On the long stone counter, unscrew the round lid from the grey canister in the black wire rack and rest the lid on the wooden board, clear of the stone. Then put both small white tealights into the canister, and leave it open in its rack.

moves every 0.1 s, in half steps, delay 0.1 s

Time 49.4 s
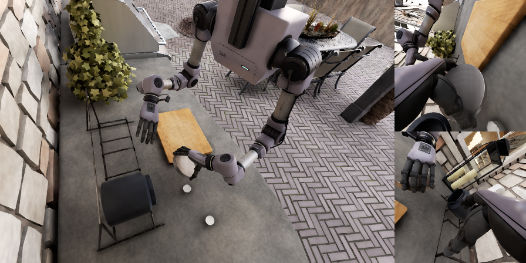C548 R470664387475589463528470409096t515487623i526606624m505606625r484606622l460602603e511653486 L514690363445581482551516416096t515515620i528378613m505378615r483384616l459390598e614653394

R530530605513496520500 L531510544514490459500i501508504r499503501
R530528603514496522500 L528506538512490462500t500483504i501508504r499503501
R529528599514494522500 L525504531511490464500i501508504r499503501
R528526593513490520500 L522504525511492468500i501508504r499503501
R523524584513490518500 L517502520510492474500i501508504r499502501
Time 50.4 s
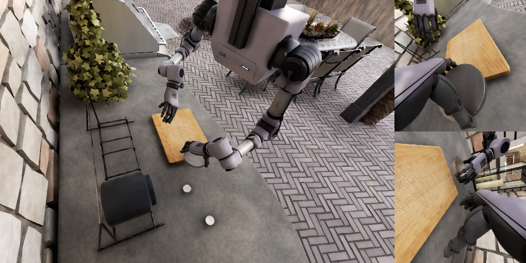C548 R482677433448582475547503412096t515487623i526606624m505606625r484606622l460602603e511626541 L529694378499600494569497427096t515515620i528378613m505378615r483384616l458390598e609653403

R505506519503496506500 L505498503503498491500i501508504r499503501
Lt499482504i501508504r499503501
L500500500500500500500i501508504r499502501
Li501508504r499502501
Lt500483504i501508504r499503501
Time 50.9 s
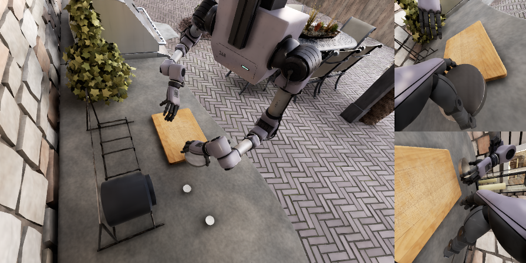C548 R483678437445580475549506413096t515487623i526606624m505606625r484606622l460602603e509620545 L530693379504600496569494428096t514515620i528378613m505378615r483384615l458390598e608654403

Lt501483504i501508504r499504502
Li501508504r499503502
L498498498i501508504r499503501
Li501508504r499503501
Li501508504r499503501
Li501508504r499503502
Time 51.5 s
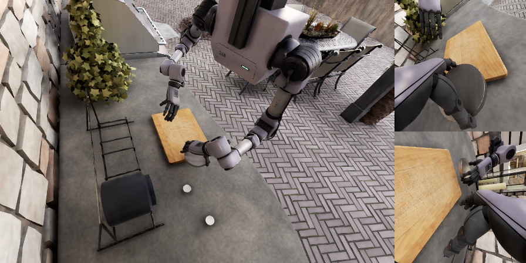C548 R483678436446580475549506413096t515487623i526606624m505606625r484606622l460602603e509620545 L529693379504600496569494428096t515515620i528378613m505378615r483384616l458390597e607654403

Li501508504r499504502
Li502508504r499503501 B499498500
Li502508504r499502500 B496490500
Li502508504r499502501 B491477500
Li502508504r499504502 B485464499
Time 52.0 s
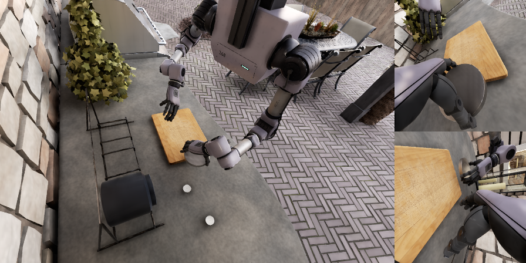C548 R483678437446580475549506413096t515487623i526606624m505606625r484606622l460602603e508620547 L529693380504600496569494428096t515515620i528378613m505378615r483384616l458390597e607654405

L497502507i502508504r499504502 B481453499
Li502508504r499503501 B479447499
Li502508504r499502501 B477443499
Li502508504r499502501 B477445499
Li502508504m499508503r499502501 B480450499
